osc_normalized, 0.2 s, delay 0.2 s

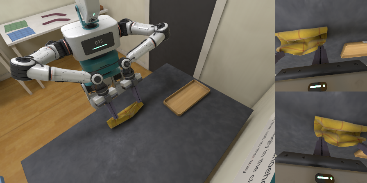R 500 -118 100, 42 5 -91, -13 99 -1, 2. L 477 63 98, 42 5 -91, -13 99 0, 2. Base. Camera 987 -241 836, -58 34 -74, 55 83 -5

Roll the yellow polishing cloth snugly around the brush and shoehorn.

[-0.167, -0.020, -0.085, 0.031, -0.136, -0.001, 1.00, -0.169, -0.025, -0.086, 0.013, -0.140, -0.006, 1.00, 0.000, 0.000, 0.000]
